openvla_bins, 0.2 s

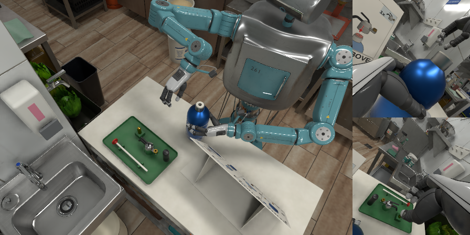R -12 -66 940, -13 63 76, -78 41 -47, 28, tips 15 26 124, 24 68 125, 6 68 125. L 98 5 1069, -68 -54 49, 73 -57 38, 96, tips 14 13 123, 20 -106 124, 3 -101 126. Camera 1030, 2 -55 -83

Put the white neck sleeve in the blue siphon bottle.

93 135 125 123 121 127 74 128 128 128 128 128 128 128 128 128 128 128 128 128 128 128 255 128 129 127 128 127 127 128 126 128
